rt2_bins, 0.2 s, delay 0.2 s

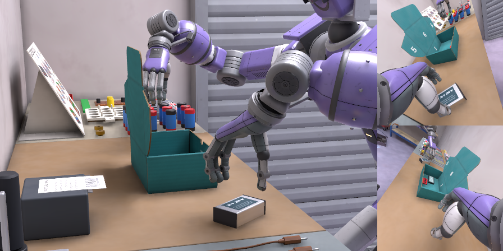R 503 -275 959, 0 0 -100, 41 91 0, 53, tips 15 12 124, 22 80 125, 4 81 125, -13 81 122. L 456 276 896, 0 0 -100, -57 82 0, 70, tips 15 -4 124, 21 -89 125, 4 -89 125, -13 -90 122. Base. Camera 767 1182 1197, -22 -95 -21, -97 23 -1

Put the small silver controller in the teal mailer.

0 128 128 128 128 128 128 114 128 128 128 128 128 128 128 128 128 128 128 128 128 128 110 128 128 128 69 128 128 128 128 128 128 128 128 128 128 128 128 128 128 128
